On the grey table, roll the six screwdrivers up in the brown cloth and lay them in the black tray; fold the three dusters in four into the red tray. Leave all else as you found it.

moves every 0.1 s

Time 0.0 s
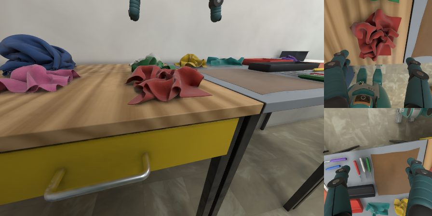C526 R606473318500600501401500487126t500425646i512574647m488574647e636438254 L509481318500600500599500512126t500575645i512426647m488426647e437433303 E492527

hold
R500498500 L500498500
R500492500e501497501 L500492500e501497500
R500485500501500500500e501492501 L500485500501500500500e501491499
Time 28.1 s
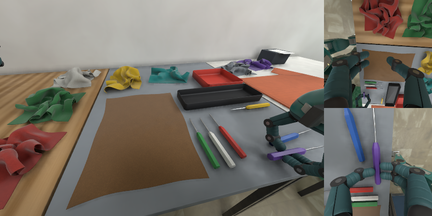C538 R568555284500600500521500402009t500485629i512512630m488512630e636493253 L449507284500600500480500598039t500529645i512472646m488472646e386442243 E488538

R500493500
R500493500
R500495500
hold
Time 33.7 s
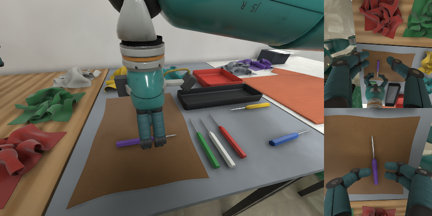C538 R499547294500600500521500402026t500478629i512521630m488521630e572498295 L449507284500600500480500598039t500529645i512472646m488472646e386442243 E488538

R538496502
R539500501499499499500
R539500502500498499500
R539500502500498500500
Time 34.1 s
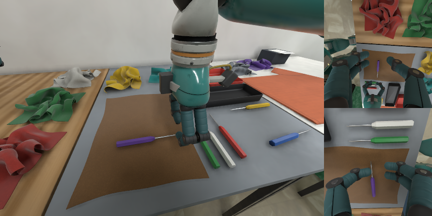C538 R516547295500600501523501403026t500478629i512521630m488521630e589495293 L449507284500600500480500598039t500529645i512472646m488472646e386442243 E488538

R539500502
R539500502500499500500
R539500502500498499500
R539500501
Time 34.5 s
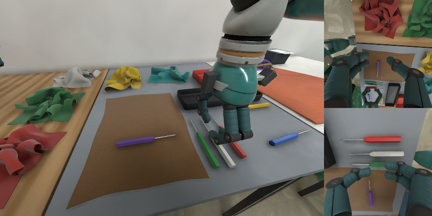C538 R533547296500600500525500403026t500478629i512521630m488521630e606491288 L449507284500600500480500598039t500529645i512472646m488472646e386442243 E488538

R539500501499498500500
R539500502
R540500502500499500500e533487476
R539500502500499500500
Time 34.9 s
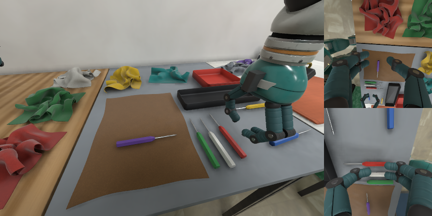C538 R550547296500600500527500404026t500478629i512521630m488521630e621484278 L449507284500600500480500598039t500529645i512472646m488472646e386442243 E488538

R539500502500498500500
R539499502
R539500501500499500500
R538503502500498500500
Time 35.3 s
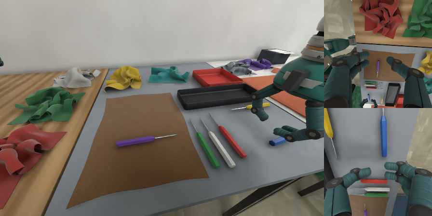C538 R568547297500600500529500404026t500478629i512521630m488521630e633475267 L449507284500600500480500598039t500529645i512472646m488472646e386442243 E488538

R536506502
R529507501500499499500
R522508500
R516508500500499500500
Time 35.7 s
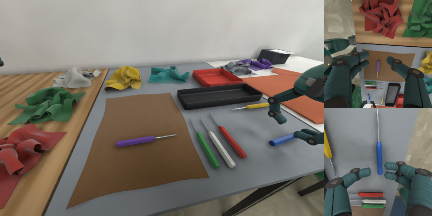C538 R579550298500600500531500405026t500478629i512521630m488521630e638468259 L449507284500600500480500598039t500529645i512472646m488472646e386442243 E488538

R511508500
hold
R501501500
hold
hold
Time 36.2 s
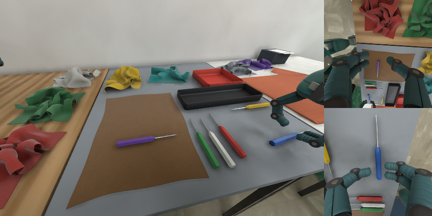C538 R582552298500600500532500405026t500478629i512521630m488521630e639467258 L449507284500600500480500598039t500529645i512472646m488472646e386442243 E488538

R500502500
R499504500
R499507500
R500508500
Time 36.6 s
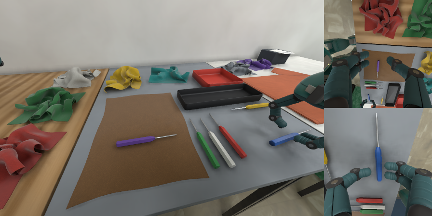C538 R581554298500600500532500405026t500478629i512521630m488521630e639468258 L449507284500600500480500598039t500529645i512472646m488472646e386442243 E488538

R500509499
R499509499
R499509500
R500508500
